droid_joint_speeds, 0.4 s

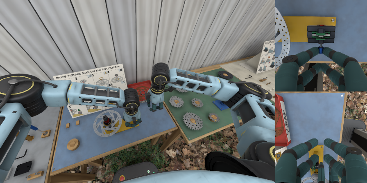R joints 68 51 -71 122 -101 99 62, 393 -161 949, 0 0 -100, -99 -12 0, 10, tips 19 -13 131, 19 13 131, -19 13 131, -19 -12 131. L joints 94 8 -112 101 -91 69 10, 361 -38 870, 0 0 -100, 11 -99 0, 4, tips 18 10 131, 19 -11 131, -19 -5 130, -19 5 130. Torso joints 707. Base. Camera 129 -18 1404, 64 -14 -76, -21 -98 0

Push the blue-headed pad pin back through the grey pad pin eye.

[0.00, 0.00, 0.00, -0.01, 0.00, 0.00, -0.01, 0.91, 0.000, 0.000, 0.000, 0.000, 0.000, 0.000, 0.000, 0.000, 0.000, 0.000, 0.000, 0.000, -0.01, 0.01, 0.00, -0.05, 0.01, 0.00, -0.06, 1.00, 0.000, 0.000, 0.000, 0.000, 0.000, 0.000, 0.000, 0.000, 0.000, 0.000, 0.000, 0.000, 0.000, 0.000, 0.000, 0.000]
